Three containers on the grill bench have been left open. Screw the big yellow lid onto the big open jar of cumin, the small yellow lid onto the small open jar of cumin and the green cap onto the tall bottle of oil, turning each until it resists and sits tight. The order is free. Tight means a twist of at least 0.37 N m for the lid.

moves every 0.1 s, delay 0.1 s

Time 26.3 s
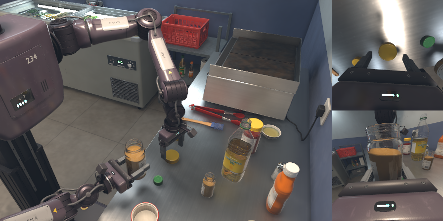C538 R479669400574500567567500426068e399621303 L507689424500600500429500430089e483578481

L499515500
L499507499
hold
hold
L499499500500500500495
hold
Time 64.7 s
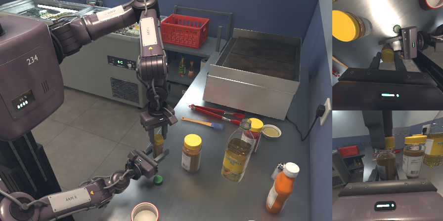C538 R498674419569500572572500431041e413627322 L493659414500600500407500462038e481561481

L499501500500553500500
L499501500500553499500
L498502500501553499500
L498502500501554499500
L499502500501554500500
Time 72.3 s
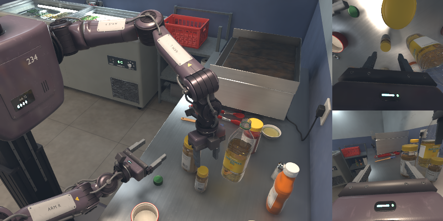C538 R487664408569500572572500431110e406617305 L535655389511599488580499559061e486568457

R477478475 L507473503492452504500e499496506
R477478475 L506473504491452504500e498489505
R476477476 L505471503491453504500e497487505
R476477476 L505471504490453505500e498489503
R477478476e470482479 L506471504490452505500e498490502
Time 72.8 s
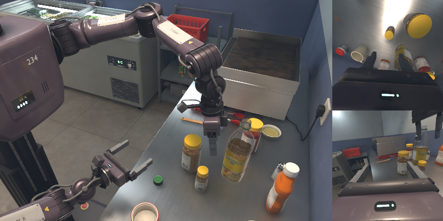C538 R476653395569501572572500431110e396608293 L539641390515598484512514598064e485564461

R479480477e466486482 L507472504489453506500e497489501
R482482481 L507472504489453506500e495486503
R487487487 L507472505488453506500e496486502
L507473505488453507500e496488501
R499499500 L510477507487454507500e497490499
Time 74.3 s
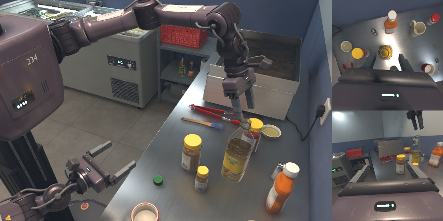C538 R466643384569501572572500431110e380599285 L563618403531592474434501425064e484561467

hold
hold
L501506501
L504514501
L505520501
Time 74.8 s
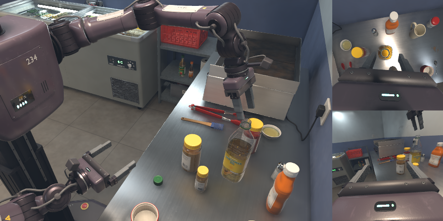C538 R466643384569500572572500431110e380599285 L564619403531591474436500423064e484562468

L505520501
L504518500
L502513498
L499507499
L498501500
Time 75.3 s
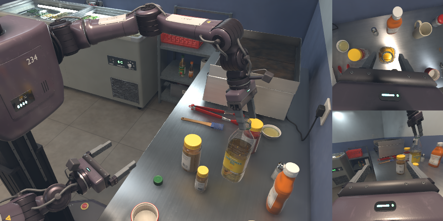C538 R466643384569501572572500431110e380599285 L567630402531591474436500423064e485567466

hold
L498499500500500500495
hold
hold
hold
L498499501500500500495
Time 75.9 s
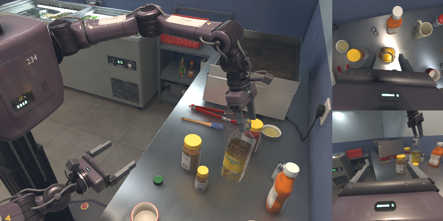C538 R466643384569500572572500431110e380599285 L567630402531591474436500423060e485567465

hold
L498499501500500500495
hold
L498499500500500500495
hold
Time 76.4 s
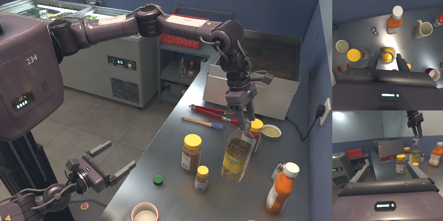C538 R466643384569500572572500431110e380599285 L567630403531591474436500423050e485567465

L498499500500500500495
hold
L498499501500500499495
hold
L498500501500500500495
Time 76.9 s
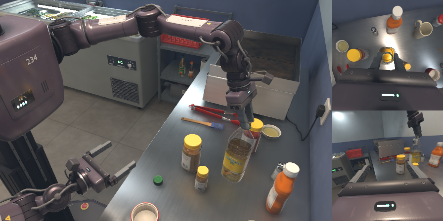C538 R466643384569500572572500431110e380599285 L567630402531591474436500423035e485567466

hold
L498500500500500500495
hold
hold
hold
L498493500
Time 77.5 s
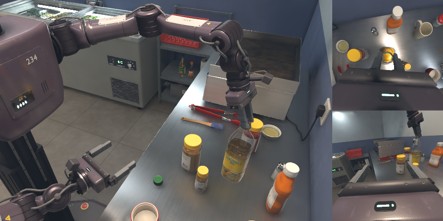C538 R466643384569500572572500431110e380599285 L567630402531591474436500423031e485567466

L497485500e499492494
L495474500e498486495
L492467499
L486459499499501499500
L482455499e495480500
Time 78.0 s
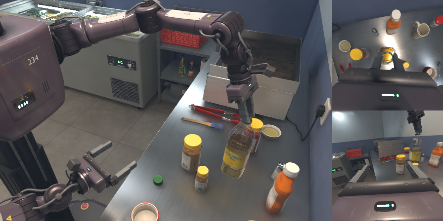C538 R466643384569501572572500431110e380599285 L565620402531592474435500424031e484560466

L479455498499501499500e491472502
L477457498500501499500e488468502
L477457498500501499500e486466501
L477457498500501499500e484466499
L476456498500501499500e483469497
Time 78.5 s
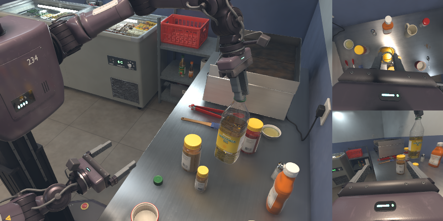C538 R466643384569500572572500431110e380599285 L554598402530592473434500425031e477543470

L476456498500501499500e483472496
L476457498e482472495
L474458498499502499500e482475497
L468465498e481479503
L462474497500501499500e481482509
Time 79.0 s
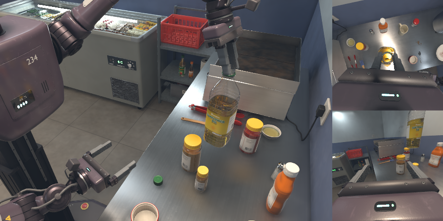C538 R466643384569500572572500431110e380599285 L541576400529591472432500427031e466529471

L456485497500501499500e485489514
L453492496500502500500e490496518
L453497497e491498517
L454498496500501500500e486494515
L455504496e488497515
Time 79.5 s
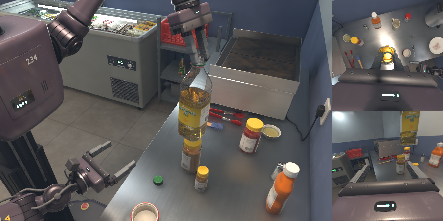C538 R466643384569500572572500431110e380599285 L520571399529591472430500428031e460526480

L456511497500501500500e494502514
L463522497500502500500e501507512
L470531498e505510510
L475536499501502500500
L476538499
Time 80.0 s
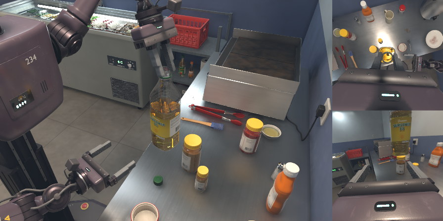C538 R466643384569500572572500431110e380599285 L498584397529591471429500430031e458530490

L476537499
L476536499500501501500
L475536499500502500500
L475536498
L474534495500501500500
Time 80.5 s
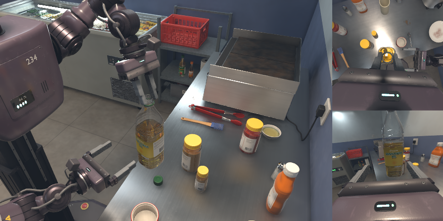C538 R466643384569500572572500431110e380599285 L487604396528591470427500432031e463535491

L471530490e510499480
L469519481501501501500e508490469
L468508474e506486460
L472501475e503487464
L478499481e504495471
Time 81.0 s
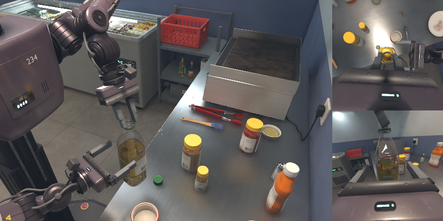C538 R466643384569500572572500431110e380599285 L470619386527592470426500433031e468532474

L482497485e522520473
L485497487e538549470
L489498488e537558472
L494498493e520538484
hold
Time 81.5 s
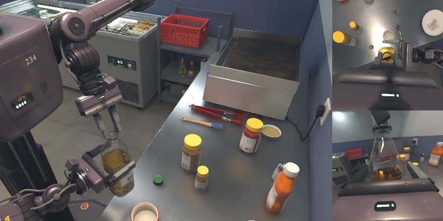C538 R466643384569500572572500431110e380599285 L462619379528592471426501433031e480547461

hold
hold
hold
L499497501
hold
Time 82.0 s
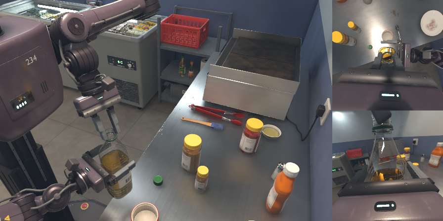C538 R466643384569500572572500431110e380599285 L462619378527592470426500433031e481550460

L499497502
hold
hold
hold
hold
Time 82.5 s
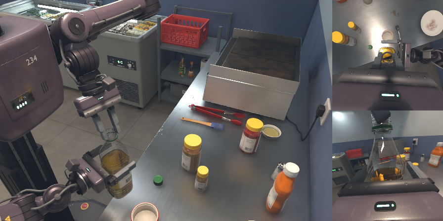C538 R466643384569500572572500431110e380599285 L462619378527592470426500433031e481550460

R499499501500500500495
hold
hold
R499500501500500499495
hold
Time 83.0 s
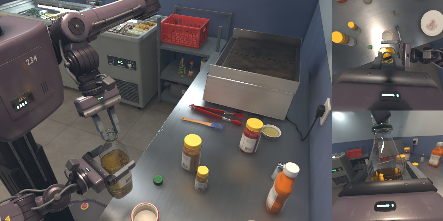C538 R466643384569500572572500431105e380599284 L462619378527592470426500433031e481550460

R499499501500500500495
hold
R499499501500500500495
hold
R498500502500500500495
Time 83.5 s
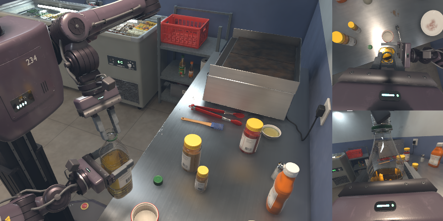C538 R466643384569500572572500431090e380599285 L462619378527592470426500433031e481550460

hold
R499499501500500500495
hold
R500499500500501500495 L498498502
hold
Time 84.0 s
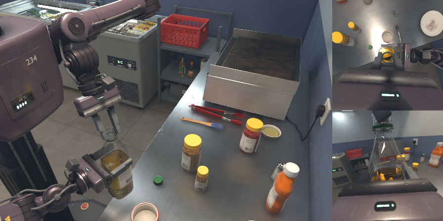C538 R466643384569500572572500431079e380600285 L462618378527591470426500433031e481550460

R499499501500500500495
hold
L498498502500500500500
hold
hold
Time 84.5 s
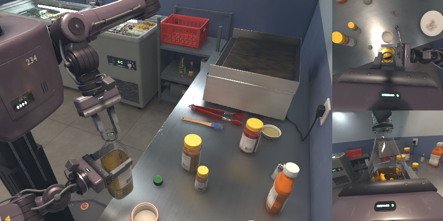C538 R466643384569500572572500431079e380600285 L462619378528591470426500433031e481550460

L499500501500500500533
hold
L499499502
hold
hold
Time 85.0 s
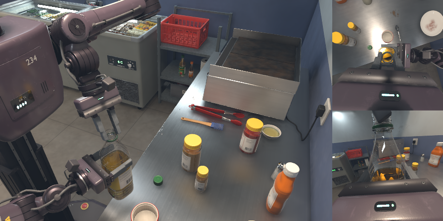C538 R466644384569500572572500431079e380600285 L462619378527591470426500433035e481550460

R499497501500500499505
hold
hold
L498492503
L496479507e493486509
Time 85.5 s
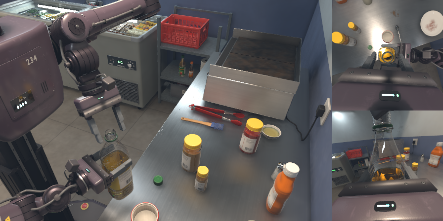C538 R466644384570500572572500430078e380600285 L462619378527591470426500433064e481550460

R499497502 L504469512502500501500e486474522
L520462517503501503500e477468536
L537465520504502504497e474471540
L549475522505502504500e475477531
L555491522506502504500e479481518
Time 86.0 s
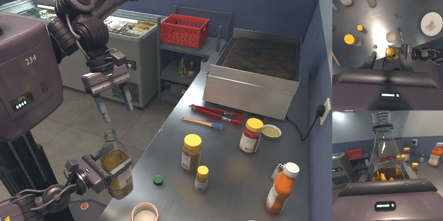C538 R465643384569500572572500431078e380600285 L470603384524593473425500434064e472537474

L555505521506502504500e487487507
L541524516506502503500e501499497
L519547509506502503500e514512489
L503562504505502504500e522522485
L497565502505502504500
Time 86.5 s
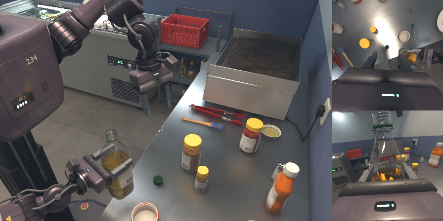C538 R466643384569500572572500431078e380600285 L495611393515597483422501437061e468534478

L496564502505502503500
L497563502505502503500
L497563503505502504500e518526475
L496563502505502504500e516527473
L497562502504502504500e514530473
